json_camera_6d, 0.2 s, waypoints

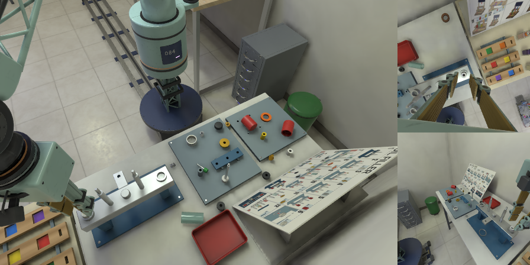R -296 180 556, 0 56 83, -100 0 -1, 38. Base. Camera 764, 0 -56 -83
{"arm": {"position": [-0.296, 0.180, 0.556], "rotation": [0.007, 0.829, -0.559, -1.000, 0.004, -0.006], "gripper": 0.038}, "base": [0.000, 0.000, 0.000]}

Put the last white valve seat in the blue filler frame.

{"arm": {"position": [-0.293, 0.155, 0.520], "rotation": [0.016, 0.834, -0.551, -1.000, 0.011, -0.012], "gripper": 0.038}, "base": [0.000, 0.000, 0.000]}
